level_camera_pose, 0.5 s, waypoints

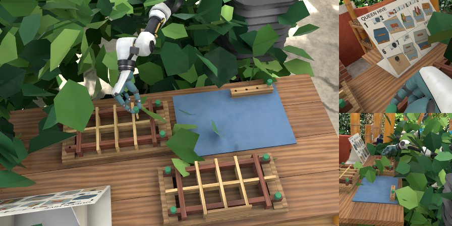R -158 1004 674, 51 60 -61, -77 0 -64, 6, tips 15 31 124, 16 60 126, 7 45 63, -10 42 56, -22 42 51. Base. Camera 1172, -3 84 54, 100 4 0
R460751419551560439423500436006t500500500i500500500m500500500r500500500l500500500 B500500500

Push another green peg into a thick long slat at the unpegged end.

R461751418551560439423500436000t501513497i502489496r499500501 B530374499
